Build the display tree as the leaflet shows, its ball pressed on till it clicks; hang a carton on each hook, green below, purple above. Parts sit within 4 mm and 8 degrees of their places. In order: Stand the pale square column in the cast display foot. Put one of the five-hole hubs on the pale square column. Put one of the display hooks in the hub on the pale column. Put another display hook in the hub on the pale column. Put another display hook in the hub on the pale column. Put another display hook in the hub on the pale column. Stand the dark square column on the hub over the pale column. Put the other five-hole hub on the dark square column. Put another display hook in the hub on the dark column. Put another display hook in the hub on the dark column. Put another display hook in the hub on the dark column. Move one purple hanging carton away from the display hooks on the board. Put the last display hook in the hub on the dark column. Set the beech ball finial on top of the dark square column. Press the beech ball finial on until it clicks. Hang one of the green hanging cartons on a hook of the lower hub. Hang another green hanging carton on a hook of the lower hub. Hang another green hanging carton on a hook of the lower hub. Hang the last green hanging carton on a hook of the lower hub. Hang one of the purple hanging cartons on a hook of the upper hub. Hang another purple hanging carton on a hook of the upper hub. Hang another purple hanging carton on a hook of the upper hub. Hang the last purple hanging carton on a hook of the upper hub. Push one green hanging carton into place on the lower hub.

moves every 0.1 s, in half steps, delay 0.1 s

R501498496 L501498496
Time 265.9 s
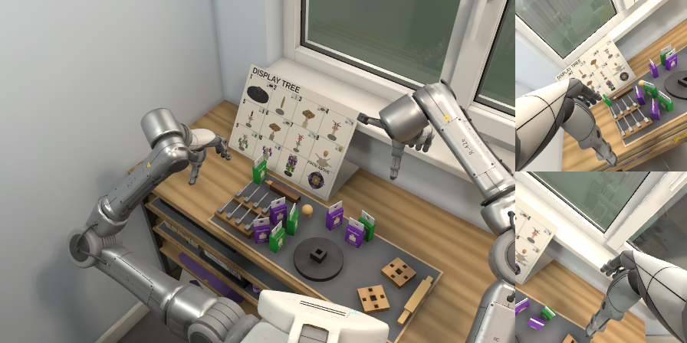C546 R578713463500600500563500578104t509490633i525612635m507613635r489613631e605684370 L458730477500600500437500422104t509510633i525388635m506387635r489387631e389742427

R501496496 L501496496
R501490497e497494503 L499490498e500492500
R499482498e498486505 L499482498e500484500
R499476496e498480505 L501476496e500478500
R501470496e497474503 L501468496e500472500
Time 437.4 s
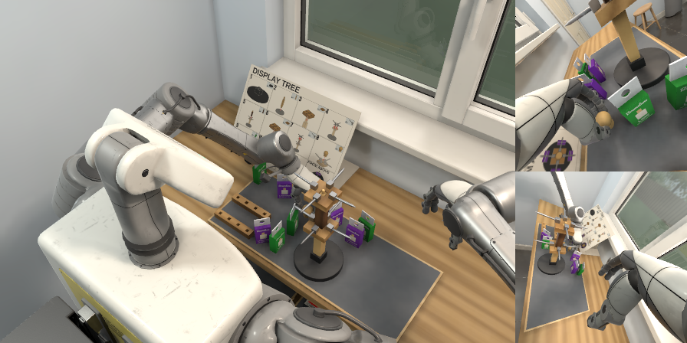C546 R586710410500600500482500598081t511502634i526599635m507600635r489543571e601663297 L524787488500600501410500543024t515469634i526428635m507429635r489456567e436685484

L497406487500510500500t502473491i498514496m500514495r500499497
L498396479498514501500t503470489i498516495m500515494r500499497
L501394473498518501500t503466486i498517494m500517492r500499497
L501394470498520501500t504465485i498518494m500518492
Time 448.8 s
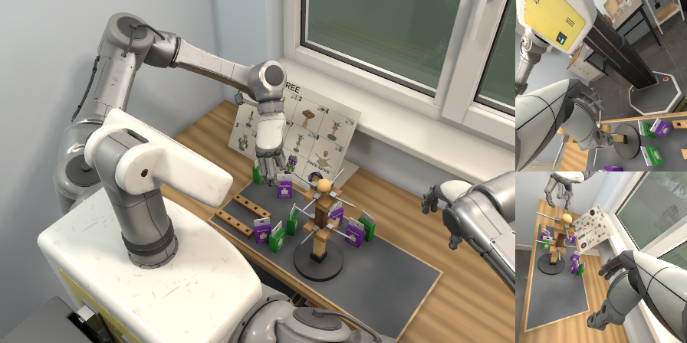C546 R586710410500600500482500598081t511502634i526599635m507600635r489543571e601663297 L499726467525596488521507597057t513485634i525413635m507412635r489456571e420643489

L462602511490534467500
L484606493489536465500
L512602471490534467500
L529594457493530470500
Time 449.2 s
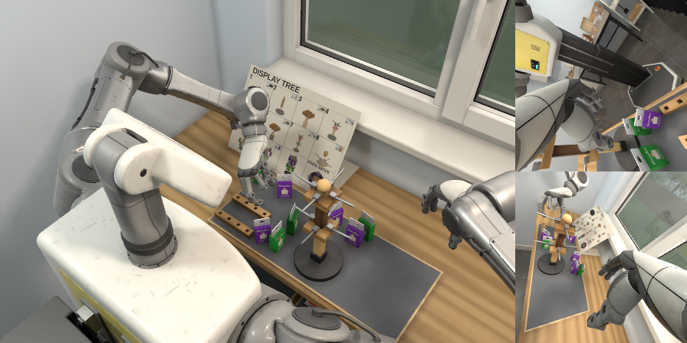C546 R585710410500600500482500598081t511502634i526599635m507600635r489543571e601663297 L493748468543585471547506588061t512488634i525411635m507411635r489456571e413661490

L529582460495524475500e543572489
L521568472497516484500
L510540484501506492500
hold
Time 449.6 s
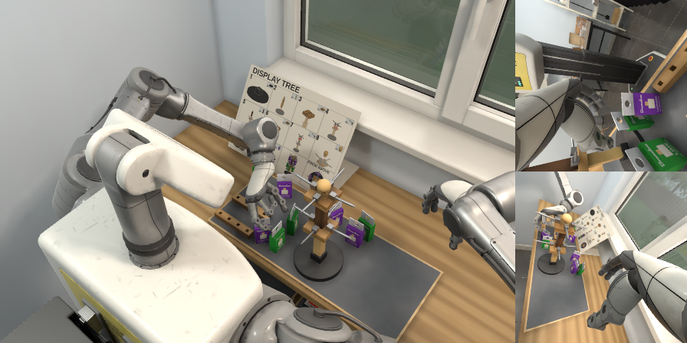C546 R586710410500600500482500598081t511502634i526599635m507600635r489543571e601663298 L499765461550577460561501579061t512488634i525411635m507411635r489456571e421677488

L497498500502500499500
L497498500
hold
hold
hold
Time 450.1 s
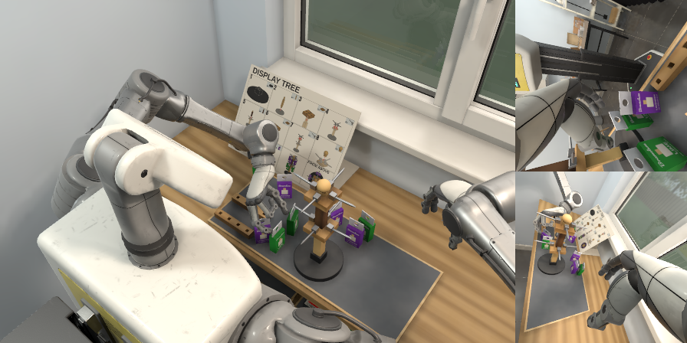C546 R586710410500600500482500598081t511502634i526599635m507600635r489543571e601663298 L499765460551576461561500579061t512488634i525411635m507411635r489456571e422678488

hold
hold
L499498498
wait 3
L499520498
L499542498
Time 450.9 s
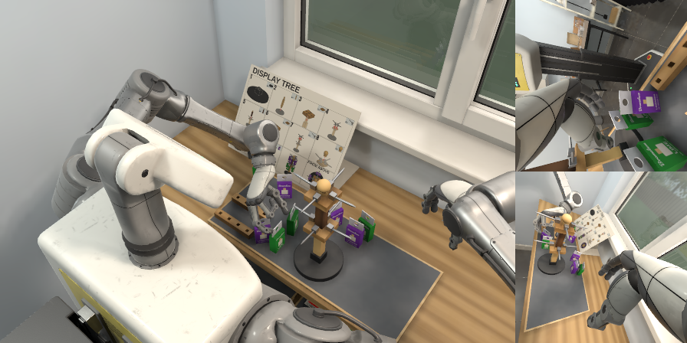C546 R586710410500600500482500598081t511502634i526599635m507600635r489543571e601663298 L500767460551576461561500579061t512488634i525411635m507411635r489456571e422680488

L499552498
L499550498
L497546497
L496540498
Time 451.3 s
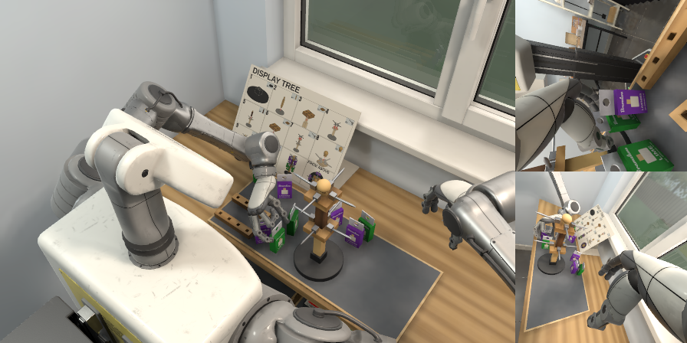C546 R586710410500600500482500598081t511502634i526599635m507600635r489543571e601663298 L500777460551576460561500579061t512488634i525411635m507411635r489456571e424686486

L497524500
hold
L499498498
hold
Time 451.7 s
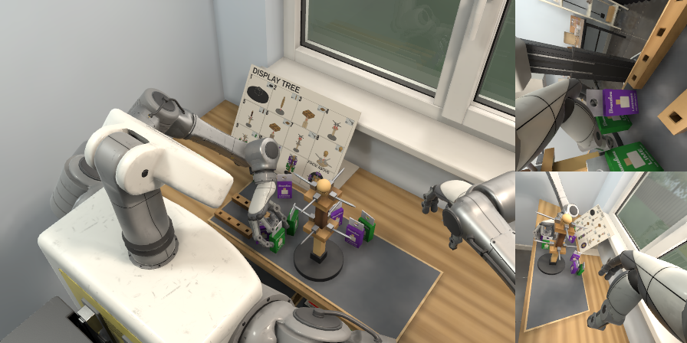C546 R586710410500600500482500598081t511502634i526599635m507600635r489543571e601663298 L500781460551576461561500579061t512488634i525411635m507411635r489456571e426690484

Lt501496500i500502500m500502500
Lt501493500i500505500m500505500
hold
Lt501495500i500505500m500505500
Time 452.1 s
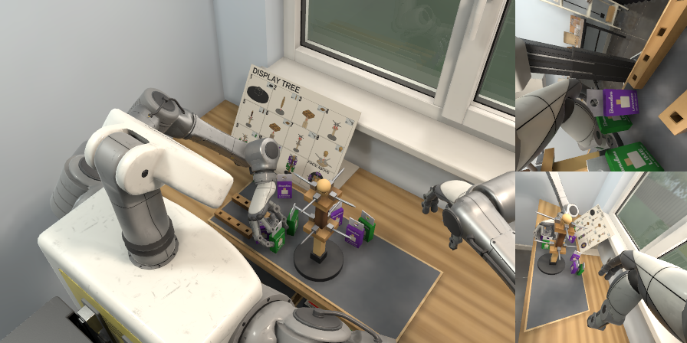C546 R586710410500600500482500598081t511502634i526599635m507600635r489543571e601663298 L500781460551576461561500579053t513483634i525414635m507414635r489456571e426690484

Lt501496500i500505500m500505500
Lt501496500i500505500m500505500
Lt501496500i500505500m500505500
Lt500500499i501500500m500505500
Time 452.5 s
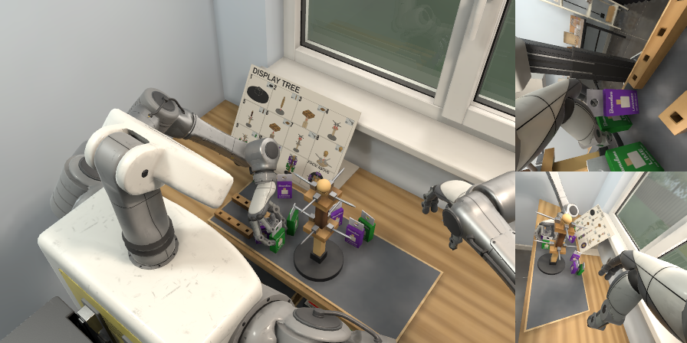C546 R586710410500600500482500598081t511502634i526599635m507600635r489543571e601663298 L500781460551576461561500579043t514479635i525420635m507420635r489456571e426690484

Lt500496499i500501500m500501500
Lt501490498i500504499m500503499r500500498
L499498498498500501500t501484497i499507499m500505498r500500497
Lt501485498m500506498r500500497
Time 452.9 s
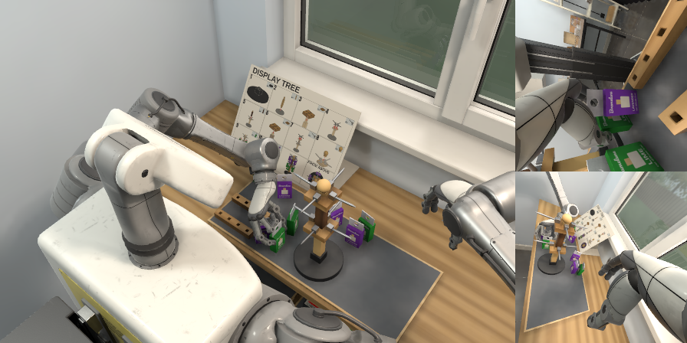C546 R586710410500600500482500598081t511502634i526599635m507600635r489543571e601663298 L500781460551576460561500579041t514478634i526421635m507421635r489456569e426690484

L499496498t501486498i499508499m500507498r500500497
L496478498t501486498r500500497
L497454500t501486497r500500497
L498432501t501486497r500500497
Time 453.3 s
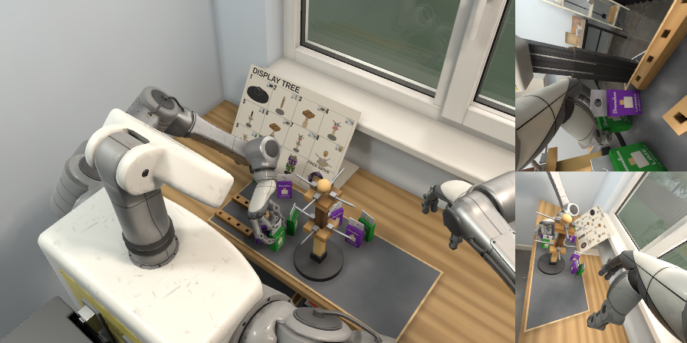C546 R586710410500600500482500598081t511502634i526599635m507600635r489543571e601663298 L500776460551577460561501579040t514477634i526421636m507421635r489456566e425687486

L503418500t501486497r500499497e492446515
L515416506499500498500t501486497r500499497e499448511
L527426511t501486497r500499497e516464507
L535458507499500498500t501486497r500499498e530484501
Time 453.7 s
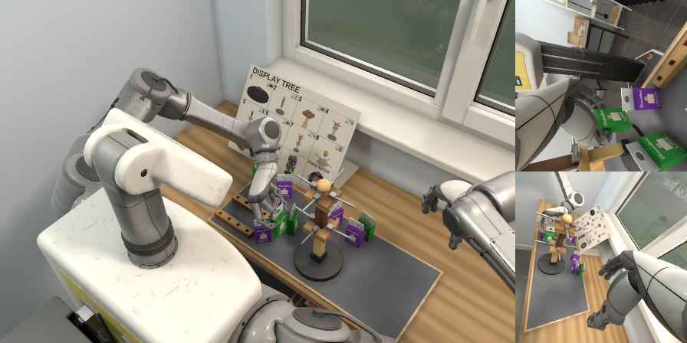C546 R585710410500600500482500598081t511502634i526599635m507600635r489543571e601663298 L503760462551576461561500579040t514477634i526421636m507421635r489455562e424676488

L535486502497500497500t501486497e533504496
L523498499t501486497r500498499e525512495
L506498498t501486497e507508496
L497498497502500499500t500486497
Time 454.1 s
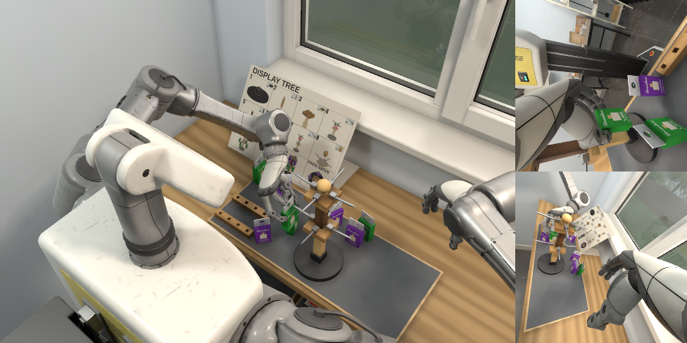C546 R586710410500600500482500598081t511502634i526599635m507600635r489543571e601663298 L508758462552575460561500579040t514477634i526421636m507421635r489454560e428676488

L496498498t500486497
Lt500486497
Lt500486497
Lt500486497
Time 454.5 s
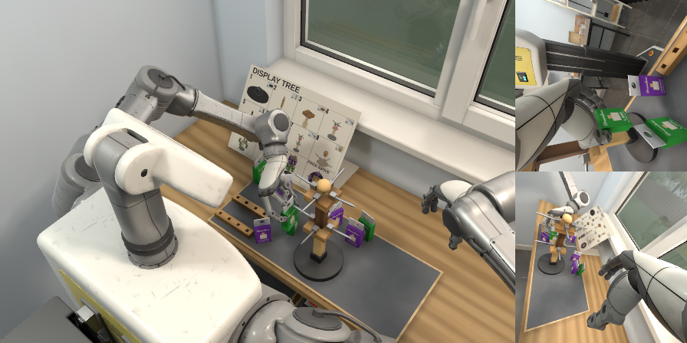C546 R586710410500600500482500598081t511502634i526599635m507600635r489543571e601663297 L508758462552575460561500579040t514477634i526421636m507421635r489453560e427676488

L500498500501504502500t500486498
L501496502501506504500t500486498
L503494503501506504500t500486497
L506496500501508504500t500486497
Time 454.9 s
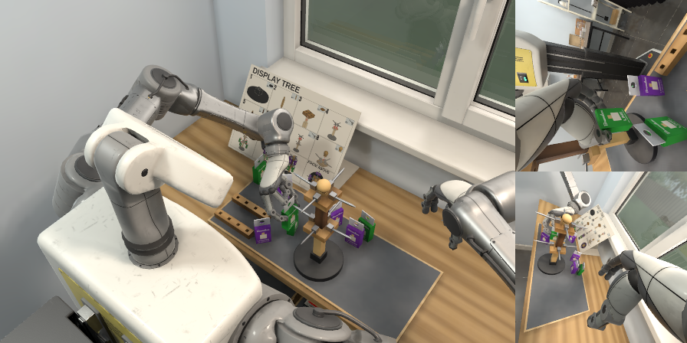C546 R586710410500600500482500598081t511502634i526599635m507600635r489543571e601663298 L509758463549577459564501577040t514477634i526421636m507421635r489453560e430675488

L512498492t500486497
L521500482501502502500t500486497
L524502479t500486497
L523502478t500486497
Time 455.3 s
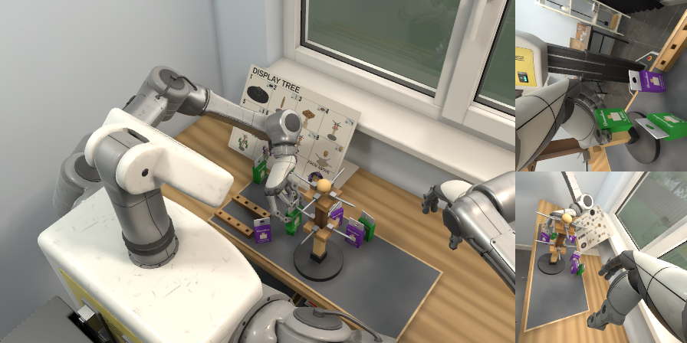C546 R586710410500600500482500598081t511502634i526599635m507600635r489543571e601663298 L512758461547578458566501575040t514477634i526421636m507421635r489453560e434676487

L519504479t500486497
L514504486t500486497
L506504492t500486497
Lt500486497
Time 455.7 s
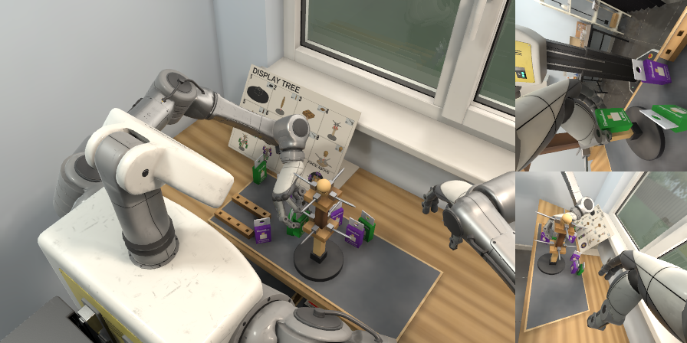C546 R586710410500600500482500598081t511502634i526599635m507600635r489543571e601663297 L517759457547578458566501575040t514477634i526421636m507421635r489453560e438678486

Lt500486497
Lt500486497
Lt500490498i500505499m500505498
Lt500497500i500502500m500502500
L497500500t500501500i500499500m500499500
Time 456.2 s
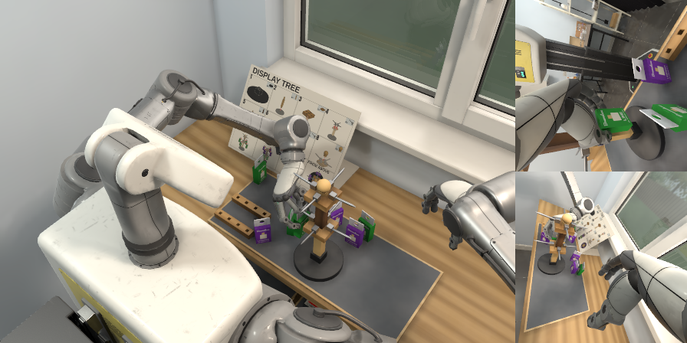C546 R586710410500600500482500598081t511502634i526599635m507600635r489543571e601663297 L517759457547578458566501576040t514477634i526421636m507421635r489453560e439678486

hold
Li500499500m500499500
Lt500501500i500499500m500499500
L494496500t500502500i500497500m500497500
L485480507t499507500i500494500m500494500r500502503
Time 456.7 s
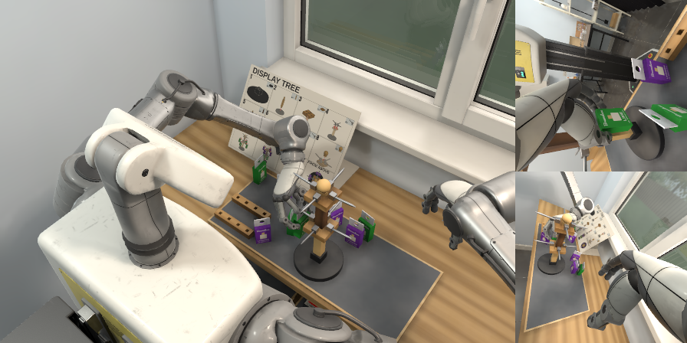C546 R586710410500600500482500598081t511502634i526599635m507600635r489543571e601663297 L517760457547578458566501576045t514480634i526419636m507419635r489453560e438678486

L476462515t499508500i500492500m500492500r500503507
L468452521r500503507
L464450520m500497500r500501506
L463448503500496500500r500501504
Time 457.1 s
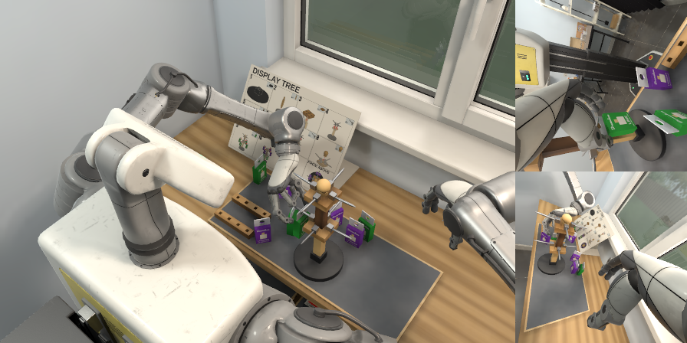C546 R586710410500600500482500598081t511502634i526599635m507600635r489543571e601663297 L512753460547578458565501576059t512487634i526411636m507411635r489456566e433673488

L459454482499492498500r500500503
L449494467499484498500r500500502e438486508
L446536467499474498500
L474556504499470498500r500500501
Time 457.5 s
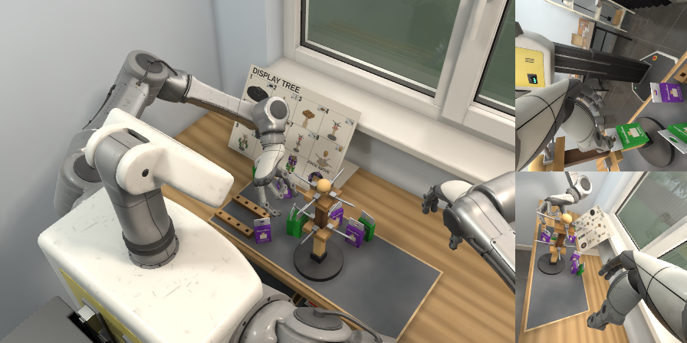C546 R586710410500600500482500598081t511502634i526599635m507600635r489543571e601663297 L504746458550578462560500580061t512488634i526411636m507411635r489456570e421666490

L510558546499472498500
L538550570499478498500
L549538574499482498500
L542538559502488499500
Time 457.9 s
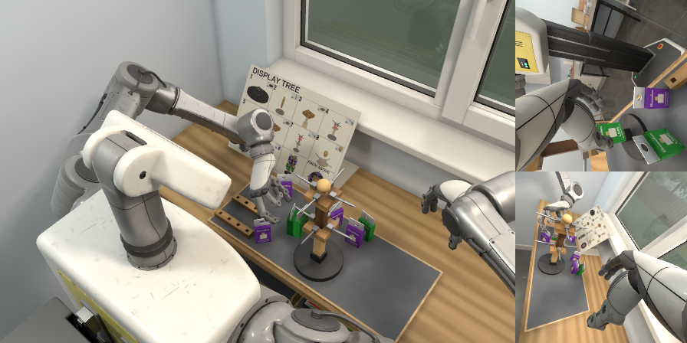C546 R585710410500600500482500598081t511502634i526599635m507600635r489543571e601663298 L506758468558577473542501591061t512488634i526411636m507410635r489456571e419677488

L528540539502492499500
L511528519502494499500
hold
hold
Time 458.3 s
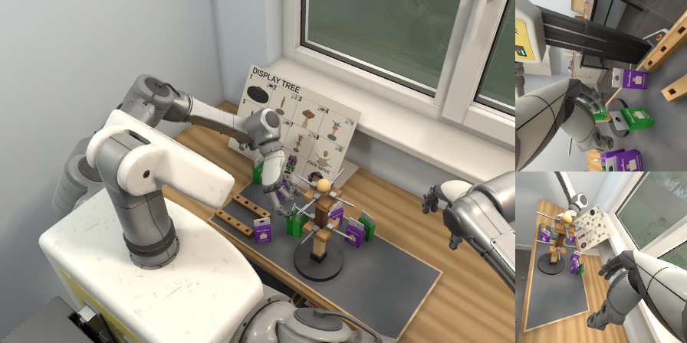C546 R586710410500600500482500598081t511502634i526599635m507600635r489543571e601663298 L511765475560576475537501593061t512488634i526411636m507410635r489456571e424682487

hold
hold
hold
hold
